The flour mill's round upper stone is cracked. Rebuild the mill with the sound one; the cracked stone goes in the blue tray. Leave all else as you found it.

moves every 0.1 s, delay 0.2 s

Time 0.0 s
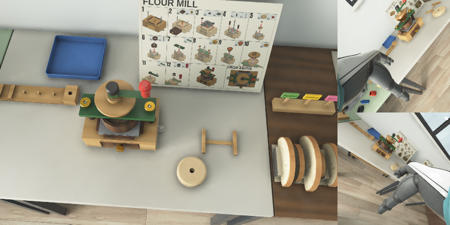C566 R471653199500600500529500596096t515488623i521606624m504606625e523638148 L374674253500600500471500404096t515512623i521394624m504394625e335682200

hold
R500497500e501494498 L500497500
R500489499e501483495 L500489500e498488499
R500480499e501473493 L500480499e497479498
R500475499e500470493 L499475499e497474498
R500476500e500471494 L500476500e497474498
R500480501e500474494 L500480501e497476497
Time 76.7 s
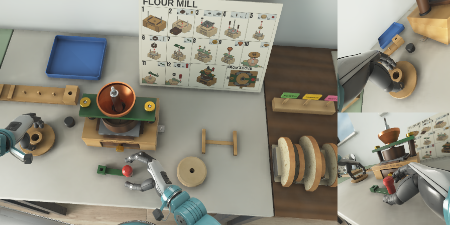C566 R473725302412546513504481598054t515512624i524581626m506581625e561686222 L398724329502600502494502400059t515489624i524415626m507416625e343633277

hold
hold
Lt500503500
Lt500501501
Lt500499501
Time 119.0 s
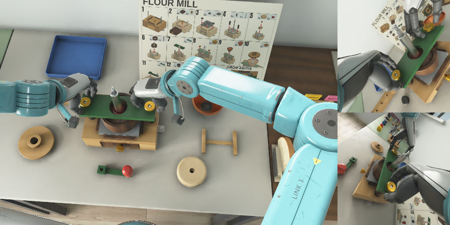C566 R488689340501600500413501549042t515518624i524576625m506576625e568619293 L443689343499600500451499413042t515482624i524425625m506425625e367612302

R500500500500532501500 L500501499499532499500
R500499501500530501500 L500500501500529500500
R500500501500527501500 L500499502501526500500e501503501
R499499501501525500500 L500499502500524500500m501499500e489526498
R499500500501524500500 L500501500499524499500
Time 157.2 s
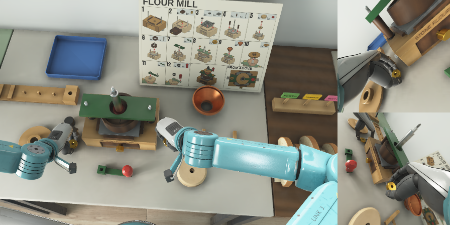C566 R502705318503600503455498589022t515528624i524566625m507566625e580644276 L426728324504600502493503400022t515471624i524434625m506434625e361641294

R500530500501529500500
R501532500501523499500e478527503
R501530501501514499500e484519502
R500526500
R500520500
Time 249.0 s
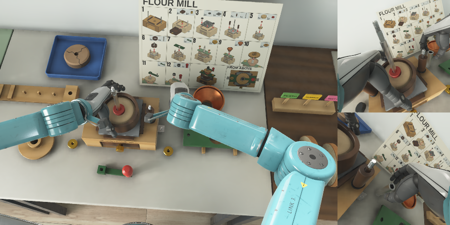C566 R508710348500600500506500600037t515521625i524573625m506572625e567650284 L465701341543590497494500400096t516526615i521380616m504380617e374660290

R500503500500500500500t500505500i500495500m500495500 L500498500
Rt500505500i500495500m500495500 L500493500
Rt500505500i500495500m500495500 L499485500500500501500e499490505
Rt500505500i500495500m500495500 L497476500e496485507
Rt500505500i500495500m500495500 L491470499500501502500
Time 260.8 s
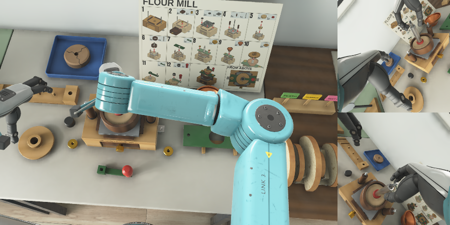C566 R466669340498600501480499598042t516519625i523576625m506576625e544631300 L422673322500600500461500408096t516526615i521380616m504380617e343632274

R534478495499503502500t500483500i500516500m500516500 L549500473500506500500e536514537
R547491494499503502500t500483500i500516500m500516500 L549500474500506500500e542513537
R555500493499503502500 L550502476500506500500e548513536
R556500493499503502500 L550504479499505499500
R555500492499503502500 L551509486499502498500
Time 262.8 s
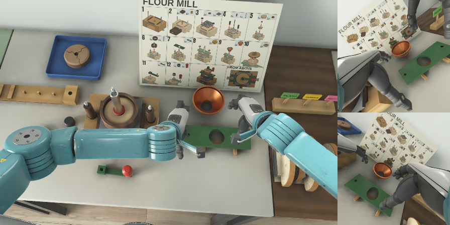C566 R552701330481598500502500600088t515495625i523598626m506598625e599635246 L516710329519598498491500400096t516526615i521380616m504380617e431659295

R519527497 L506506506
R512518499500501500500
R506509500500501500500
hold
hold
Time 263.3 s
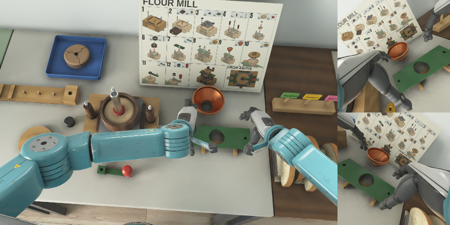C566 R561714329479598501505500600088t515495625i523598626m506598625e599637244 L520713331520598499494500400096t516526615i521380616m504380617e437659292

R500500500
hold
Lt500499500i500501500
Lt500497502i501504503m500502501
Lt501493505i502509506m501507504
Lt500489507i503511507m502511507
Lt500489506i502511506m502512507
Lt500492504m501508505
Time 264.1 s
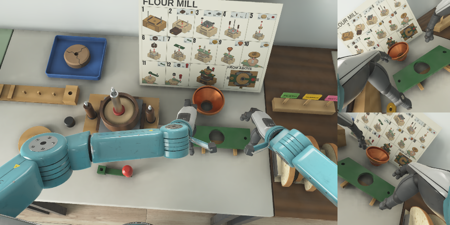C566 R561714329479598501505500600088t515495625i523598626m506598625e598637244 L520713331521598499494500400096t516522618i522385620m505384619e436659292

Lt499495502
hold
hold
R500506500 L501507500t500495501i500508501m500505500
R500513500 L501514500t500496501
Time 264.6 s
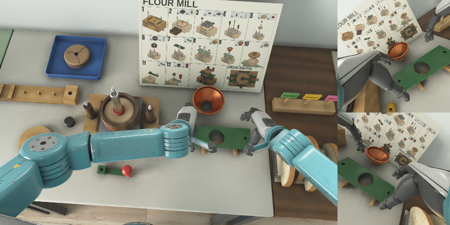C566 R561714329479598501505500600088t515495625i523598626m506598625e598637244 L520713331521598499494500400096t515512623i524394624m506394625e436659292

R500520500 L501520499t500495501m500505500
R500522500t500502500i500498500m500497500 L501523499500499499500t500493500i500504500m500505500
R500520500t500504500i500496500m500495500e496508506 L500521500t500494500i500506500m500505500
R500515500i500496500e497505505 L500515500t500495500m500505500
Rt500503500i500496500m500495500 L500507500t500495500i500505500m500505500
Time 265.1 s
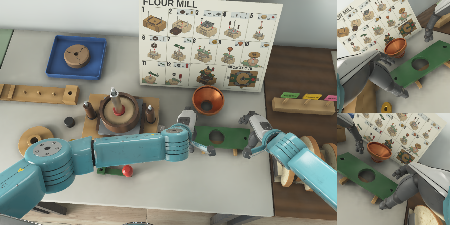C566 R560722329479598501505500600085t515496625i523596626m506597625e597641246 L520722331521598499495500400087t515504624i524404625m506401625e439662289

R500503500t500503500i500496500m500495500 L500503500t500494500i500506500m500505500
Rt500503500i500496500m500495500 Li500506500m500505500
R500500500t500503500i500496500m500495500 Lt500495500i500506500m500505500
Rt499503500i500496500m500495500 Lt500495500i500506500m500505500
Rt499503500i500496500m500495500 Lt500495500i500501500m500505500
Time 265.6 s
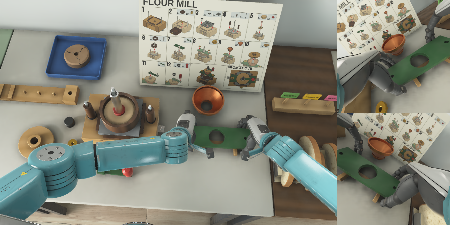C566 R561725329479598501505500600073t516502625i523590626m506589625e596642247 L520725331521598499495500400071t515496624i524413625m506408625e439663288

Ri500496500m501500500 Lt500499500m500505500
Rt500503500i501496500 Lm501505500
Rt500498500i500501500m500502500 Lt500499500m501500500
Rt501508500i500496500m500494499 Lt501487500i500506500m500504500
Rt501520499i499490499m499488498 Lt501475498i499512500m500509499
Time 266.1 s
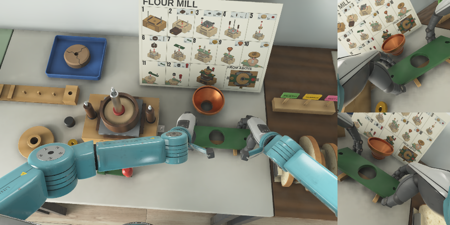C566 R561725329479598501505500600067t515504625i524586626m507587625e596642247 L520725331521598499495500400066t515495624i524414625m507414625e439663288

Rt502530497i499485499m500484497 Lt502468496i499515499m499514498
Li499515499
Rt501530496i499485499m500485498 Lt502469495i499517498m499515497
hold
Rm499485497 Lm500515497
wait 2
R500495500 L500495500
R500490500 L500490500
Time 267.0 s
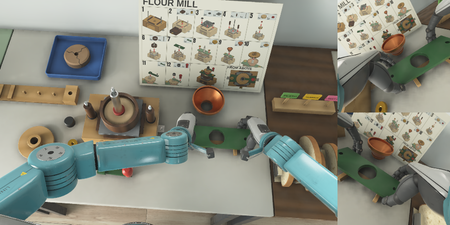C566 R561725329479598501505500600062t515507625i524584625m506584625e596642247 L520725331521598499495500400062t515492624i524415625m506415625e439663288

R500483500 L500484500
R500480500 L500480500
R501480500 L500479500
R500484500 L500483500e497492507
R500490500500500501500 L499491500e499494506
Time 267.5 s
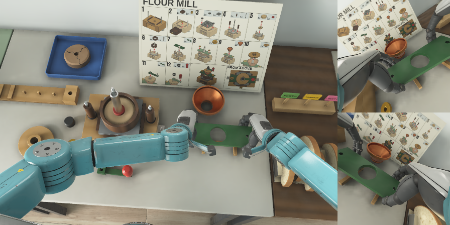C566 R561717329479598501505500600062t515507625i524584626m506584625e598638245 L521717331522598499495500400062t515492625i524415625m507415625e437661290

Le500498502
hold
L500499500
hold
R498496500 L498496500
R494489501 L494489501
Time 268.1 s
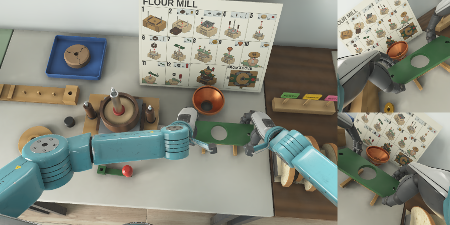C566 R561715329479598501505500600062t515507625i523584626m506584625e598637245 L520715331521598499495500400062t515492625i524415625m507415625e437660291

R488479502 L488479503
R481468504 L481468504e479484521
R476459505 L476460504e474476526
R472454505 L473454504t503469495e472469527
R471452504 L471451504e472469523
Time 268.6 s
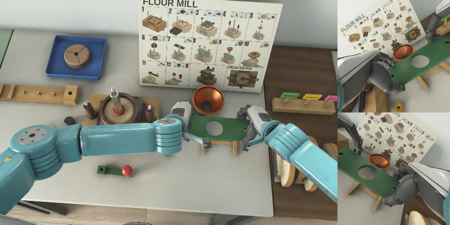C566 R553703330479598501505500600062t515507625i523584626m506584625e599635245 L513703333522598499495500400062t515492625i524415625m507415625e428654299

R470451504 L471450504500500501500e472473518
R470451505 L471450504e474476513
R470451505 L471450505e475477511
R470451506 L471450505e475477509
R469453505 L470452505e476477508
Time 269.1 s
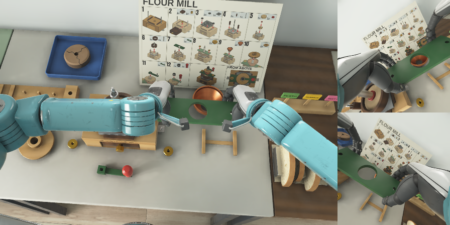C566 R538677333479598501506500600062t514507625i523584626m506584625e597631253 L498677335521598500495501400062t515492625i524415625m507415625e413641307

R464457506 L466455506e472478506
R458464507e480492540 L459462507e465482503
R451474509500499500500e474494543 L452473508e458488499
R446488509e468499544 L447487509e452496494
R444500509e464503542 L445498509e449502489
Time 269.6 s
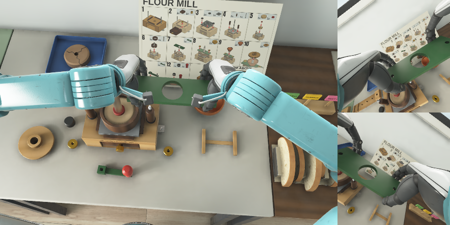C566 R518657336479598501505500600062t514507625i523584626m506584625e588628272 L478657338521598500495501400062t515492625i524415625m506415625e396631309

R444507510e461505539 L445506509e448505484
R448512509e461508533 L448512509e452509480
R454518507e465511525 L454518508e459515478
R467527505e475515514 L467526505
R483535502e489520503 L484535502
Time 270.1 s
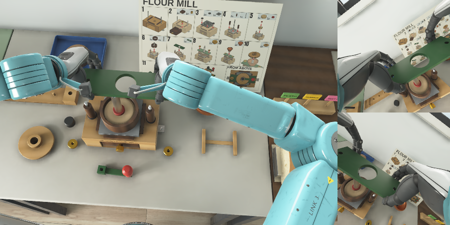C566 R491662340479598501505500600062t514507625i523584626m506584625e568631290 L451661342521598499495500400062t515492625i524415625m506415625e371635300

R495540501e498521496 L496540501
R500541500e503520493 L500541500
R500534500 L500535500500499500500
R500526499 L500526499
R500515499 L500515500
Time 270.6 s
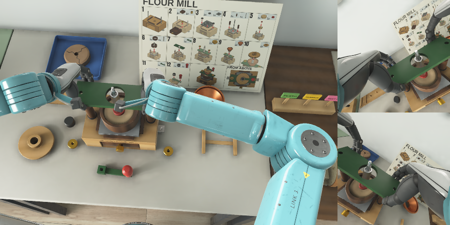C566 R486681340479598501505500600062t514507625i523584626m506584625e564641290 L446680342521598499496500400062t515492625i524415625m506415625e366645294

R501506500 L501506500
R500501500 L500501500
hold
hold
hold
hold
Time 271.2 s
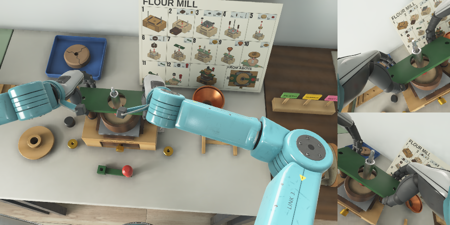C566 R486685340479598501505500600062t514507625i523584626m506584625e564643289 L446684342521598499496500400062t515492625i524415625m506415625e366647293

hold
R500502499 L500503499500500499500
R500505499500500499500 L500507499
R500507499 L500509499500500499500
R500506499 L500507500
R500504500 L500504500
hold
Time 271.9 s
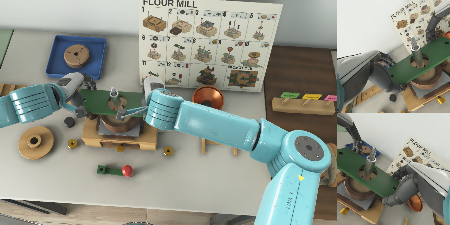C566 R486688340480598501505500600062t514507625i523584626m506584625e564645288 L446688342522598499496500400062t515492625i524415625m506415625e366648292

hold
hold
R500502499 L500503499
R500505499 L500505499
R500506500 L500506500
R500505500 L500504501
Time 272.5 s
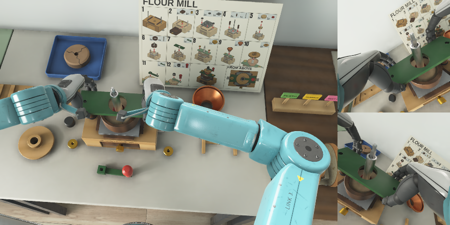C566 R486689340480598501505500600062t514507625i523584626m506584625e564646288 L446689342522598499496500400062t515492625i524415625m506415625e366649291

R500503500 L500503501
R500501501
R499501501
R499499500 L499500500
R499499499 L499499499
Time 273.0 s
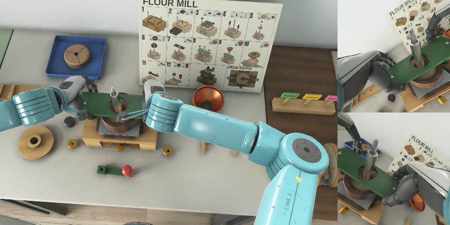C566 R486691340480598501505500600062t515507625i523584626m506583625e564646288 L446691342522598499496500400062t515492625i524415625m507415625e366650291

Lt504469495m499515498
R500500499 L500500499
R501500499 L501500499
hold
L501499500
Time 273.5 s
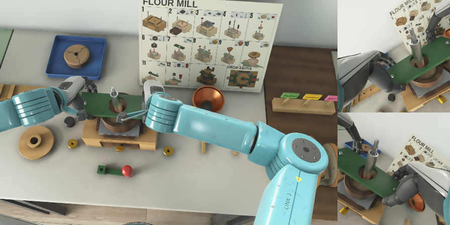C566 R486691340480598501505500600062t515507625i523584626m506584625e564647288 L446691342522598499496500400062t515492625i524415625m506415625e366650291

R501499500 L501499500
R501499501 L501499501
R500500501
L500500501
R500501500 L500501500
R500502499 L500502499
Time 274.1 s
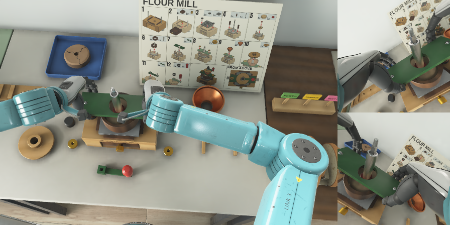C566 R486691340480598501505500600062t515507625i523584626m506584625e564647288 L446691342522598499496500400062t515492625i524415625m506415625e366650291

L500502499
hold
R500500500
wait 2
R500503500 L500502500
R500505500 L500505500
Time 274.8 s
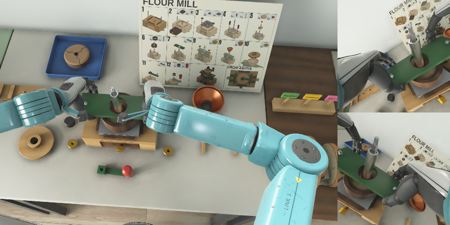C566 R486692340480598501505500600062t515507625i523584626m506584625e564647288 L446692342522598499496500400062t515492625i524415625m506415625e366650291

R500504499 L500505500
hold
hold
R500501500
hold
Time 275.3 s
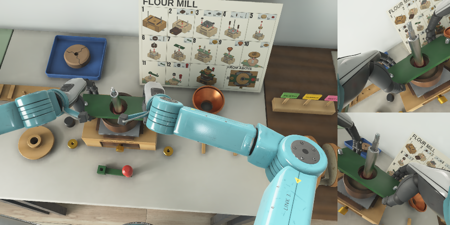C566 R486693340480598501505500600062t515506625i523584626m506584625e564648287 L446693342522598499496500400062t516492625i524415625m506415625e366651290

Rt501515499i499492499m500492499 Lt501484499i499508500m500507499
Rt500501500i500500501m500499500 Lt499500500i500501500m500501500
Rt500499500i500501500m500501500 Lt500501500i500499500m500499500
Rt500499500i500502500m500502500 Lt500501500i500498500m500498500
Rt500499500i500502500m500502500 Lt500501500i500498500m500498500
Rt500498500i500503500m500503500 Lt500502500i500497500m500497500
Rt500492500i500510500m500511500 Lt500508500i500492500m500492500
Rt500490500i500511500m500512500 Lt500510500i500489500m500489500
Rt501494500m500509500 Lm500492500
Lt500503500
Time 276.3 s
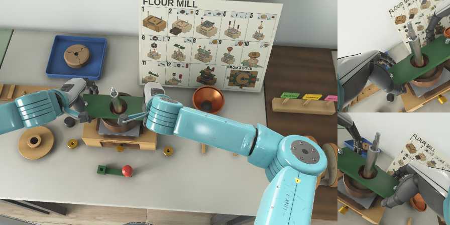C566 R486694340480598501505500600083t514497625i523595626m506595625e564648287 L446693342522598499496500400081t515502625i524406625m506406626e366651290

hold
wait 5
R500496500
R500491500
R505488500500500499500t500504500i500496500m500495500e504490502 L500496500
R514490499500500498500t500510500i500490500m500489500 L500490500
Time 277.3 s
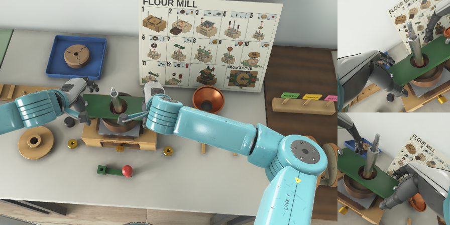C566 R486692340480598501505500600088t515496625i523598626m506598625e564647288 L446693342522598499496500400088t515505625i524402625m506402626e366651290

R524500497500500496500t500511500i500490500m500488500 L496483497t500495500i500506500m500505500
R531517496500500495500t500510500i500491500m500488500 L490478491500500502500t500489500i500511500m500511500
R532530492499500494500t500510500i500490500m500488500 L481483483501501504500t500489500i500512500m500511500e482486494
R528536486499500494500t500510500i500490500m500495500 L471497475500501506500t500490500i500512500m500512500
R518537477499500494500i500497500m500495500 L469515474500500507500t500490500i500511500m500511500
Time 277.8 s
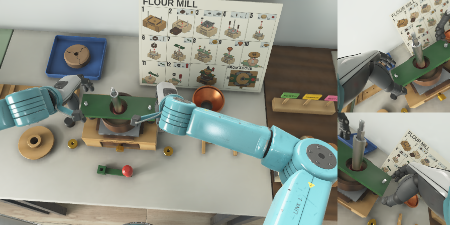C566 R499696339487599501505500600059t516509625i523585626m506582625e571646283 L442685338520598500495501400069t515496625i524411625m506411626e362647290

R506536470500501494500t500505499i500499499m500495499e503514489 L476532479500500507500t500490500i500505500m500505500
R499532468500501494500t500499500i500498500m500498500 L484543485500501507500t500498500i500504500m500505500
R495527470500500495500t500503499i500496499m500498499 L488548489500501507500t500498500i500502500
R494521475499500496500t500514498i500491499m500494499 L489546490500501507500
R495515482t499500500i500499500m500501500 L491541491500501506500t500489498i499506499m500505498
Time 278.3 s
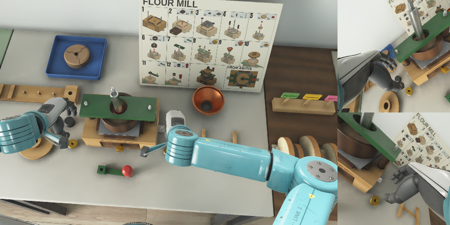C566 R503713324497600501506499600046t516516624i523578626m506577625e573654277 L430702328507600500494500400050t515487625i524422625m506422626e355651281

R497509490 L492533493500500504500t500500499i500501500m500501500e501509494
R499504496500500499500 L495524495500500503500t500499500m500499500
L497514497t500503501
hold
Rt501500500
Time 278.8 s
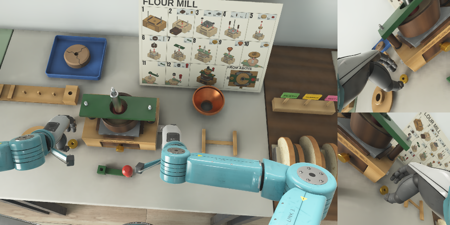C566 R502718319500600500506500600045t514517624i523577625m506577625e571657276 L426717325500600500494500400045t515483624i524423625m506423625e356656278

hold
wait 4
R500505500 L500506500
R500511499 L500512500
R499517499500501500500 L500517500
R499520499t500503500i500497500m500498500 L500520500t500496500i500503500m500503500
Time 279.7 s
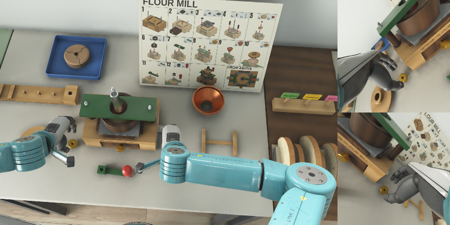C566 R502719319500600500506500600045t515517624i523577625m506577625e571658275 L426719325500600500494500400046t515484625i524423625m506422625e356657277

R499518500t500505500i500495500m500496500 L500518500501500500500t500494500i500505500m500505500
R500513500500500499500m500496500 L500514500t500494500i500505500m500505500
R500507500t500505500i500495500m500496500 L500507500t500494500i500505500m500505500
Rt500504500i500495500m500496500 Lt500495500i500505500m500505500
Rt500504500i500495500m500496500 Lt500495500i500505500m500505500
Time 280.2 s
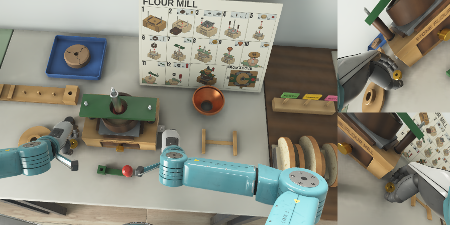C566 R502727319500600500507500600037t515521624i523572625m506574625e569662274 L426727325500600501494500400036t515478625i524428625m506427625e358660276

Rt500504500i500495500m500496500 Lt500495500i500505500m500505500
Rt500504500i500495500m500496500 Lt500494500i500505500m500505500
Rt500505500i500494500m500496500 Lt500499500i500503500m500505500
Rt499500500i500499500m500496501 Lt500497499i500502500m500501500
Rm500496500 Lt500492498i499503499m500502499
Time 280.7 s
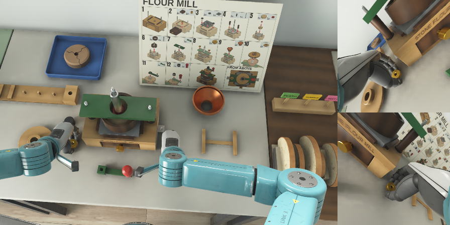C566 R502727319500600500507500600026t515526625i524566626m506568625e569662274 L426727325500600501494501400025t515473625i524434626m506434626e357660276

Rm500495500 Lt501486496i499505498m500504498
Rt500505499i500496499m500499499 Lt501484496i499507498m500506498
Rt501510498i500494499m500498499
R500498500i500495499e501496502 L500498500i499508498m500506497
R500494500t501510498m500497499e502495503 L500494500
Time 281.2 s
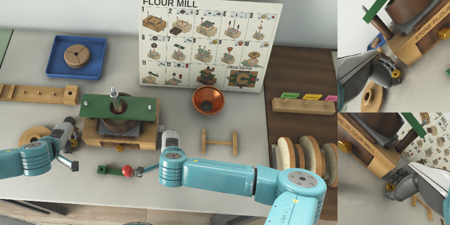C566 R502727319500600500507500600024t515525625i524565626m506564625e569662274 L426728325500600501494501400022t515472624i524434625m506434625e357660276

R500488500t501510498i499494499e503494503 L500487501m500507497
R500482500t501511497i499494498m500496498e504493503 L501481500
R500479500 L501479500
R500482500t501512497i499493498m500495498 L500483500
R500488500t501513497 L499488500
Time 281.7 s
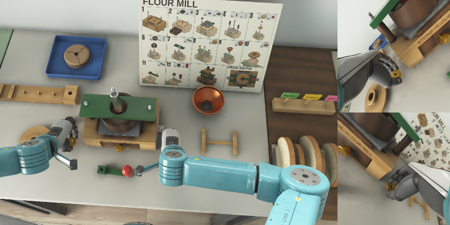C566 R502722319500600500507500600022t515527624i524564626m506564625e570658276 L427722325500600501494501400022t515472625i525435625m506435625e356658277

R499494500t501514497i498492498m500494498
hold
R500500500
hold
R500499500500499500500
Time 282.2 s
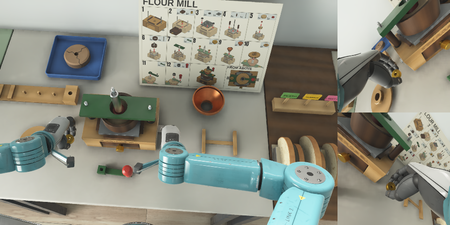C566 R502718319500600500507500600022t515527625i524564626m506564625e571657276 L426718325500600501494501400022t515472625i525435625m506435625e355656277

R500496500500496500500
R500492500500492501500
R500487500500485501500
R500481500501478501500
R501475500501472501500e522471495
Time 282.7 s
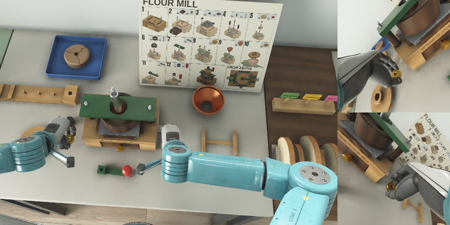C566 R502714319500600500494500600022t515527625i524564626m506564625e574654276 L426718325500600501494501400022t515472625i525435625m506435625e356656277

R501472499501468501500e522465495
R501470499500466501500
R501470499500466500500
R500469500501466501500
R500469500500465501500 L501499500500499500500
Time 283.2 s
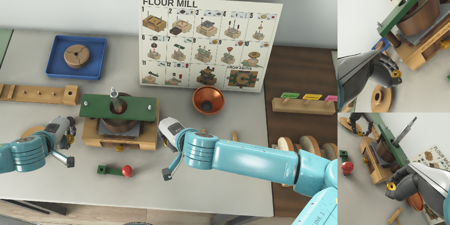C566 R502700318499600501442498581022t515527625i524564626m506564625e584638273 L426718325500600501494501400022t515472625i525435625m506435625e356656277

R501469501500465501500 L502495501500497500500
R501469502500466501500 L502489502500494500500e505498507
R500471502501466501500 L504481504500490501500e509498511
R498472503501465501500 L506474506500485501500e515500515
R496477507500465501500 L508465507500480501500e522501520
